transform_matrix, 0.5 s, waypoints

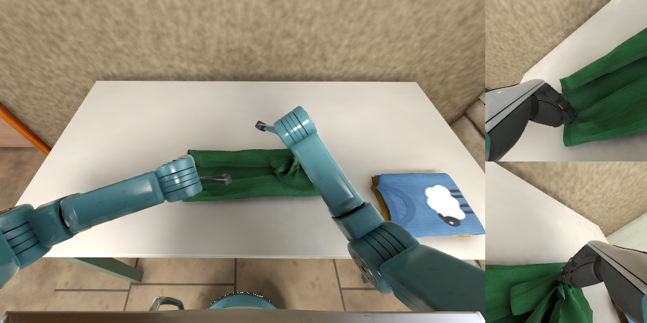R 544 -166 839, -1 0 -100, 74 -67 0, 0, tips 12 48 122, 21 43 123, 2 51 127. L 446 139 826, 0 0 -100, -93 -37 0, 0, tips 15 -44 124, 22 -54 127, 5 -41 122. Base. Head 0 54. Camera 138 0 1362, 58 0 -81, 0 -100 0
right matrix: 0.669 0.743 -0.006 0.544 0.743 -0.669 -0.001 -0.166 -0.005 -0.004 -1.000 0.839; gripper: 0.000; thumb: 0.012 0.048 0.122; index: 0.021 0.043 0.123; middle: 0.002 0.051 0.127
left matrix: 0.371 -0.928 0.004 0.446 -0.928 -0.371 0.003 0.139 -0.002 -0.005 -1.000 0.826; gripper: 0.000; thumb: 0.015 -0.044 0.124; index: 0.022 -0.054 0.127; middle: 0.005 -0.041 0.122
base: 0.000 0.000 0.000
head: 0.001 0.950

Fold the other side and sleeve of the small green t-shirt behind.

right matrix: 0.669 0.743 -0.006 0.546 0.743 -0.669 -0.001 -0.166 -0.004 -0.004 -1.000 0.839; thumb: 0.017 0.056 0.117; index: 0.021 0.043 0.122; middle: 0.003 0.050 0.123
left matrix: 0.371 -0.928 0.004 0.446 -0.928 -0.371 0.003 0.139 -0.002 -0.005 -1.000 0.827; thumb: 0.017 -0.056 0.117; index: 0.020 -0.045 0.122; middle: 0.004 -0.050 0.124
